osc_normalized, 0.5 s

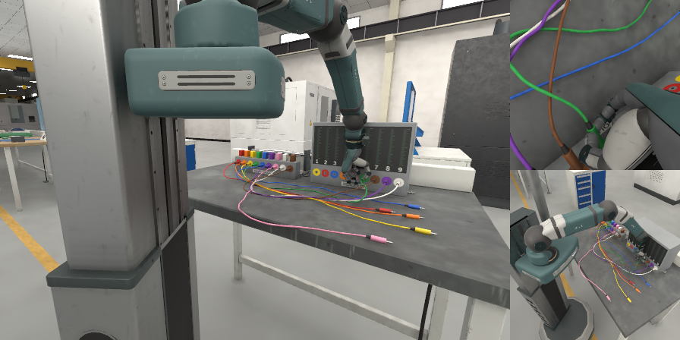R 495 490 43, 68 -5 -73, -67 35 -65, 0, tips 19 36 106, 18 56 108, 6 45 63. Base. Camera 129 -393 260, -5 98 -20, 100 5 0

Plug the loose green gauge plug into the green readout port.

[0.033, 0.051, 0.007, 0.000, 0.000, 0.000, 1.00, -0.006, -0.006, 0.005, -0.001, -0.004, -0.011, 0.000, 0.000, 0.000, 0.000, 0.000, 0.000]
